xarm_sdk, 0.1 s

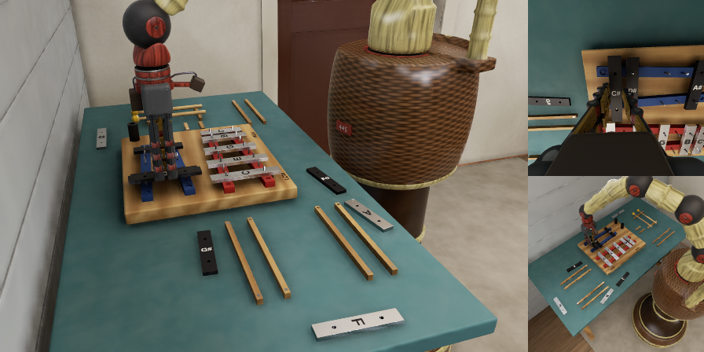R 711 45 84, 0 0 -100, -25 -97 0, 24. Base. Camera 968 864 488, -46 -76 -46, -85 52 -1
arm.set_servo_cartesian([711.0, 44.8, 83.8, 179.9, 0.0, -14.5])
arm.set_gripper_position(157)
base.move(0.0, 0.0, 0.0)

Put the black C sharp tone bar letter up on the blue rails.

arm.set_servo_cartesian([710.6, 45.0, 78.9, 179.9, 0.0, -14.5])
arm.set_gripper_position(100)
base.move(-0.1, -0.1, 0.0)
